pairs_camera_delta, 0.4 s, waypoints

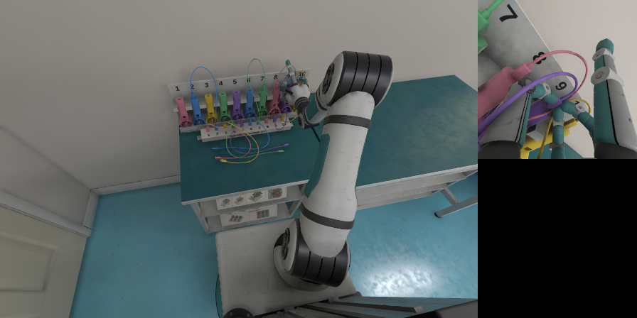R 244 -364 926, -14 -82 56, 99 -14 5, 10, tips 0 -12 132, 95 -31 143, 7 11 132, -6 11 132, -100 -32 140. Base. Head -10 56. Camera 756, 0 -56 -83

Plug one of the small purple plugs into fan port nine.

position x=+6 y=+0 z=-4 rotation rx=-0.5 ry=-2.5 rz=+1.6 grip=-10 thumb thumb_x=+0 thumb_y=+11 thumb_z=-9 index index_x=+5 index_y=-2 index_z=-4 middle middle_x=-6 middle_y=-11 middle_z=-9 ring ring_x=+5 ring_y=-10 ring_z=-8 little little_x=+0 little_y=+0 little_z=+0 | base forward=+0 left=+0 turn_left=+0.0
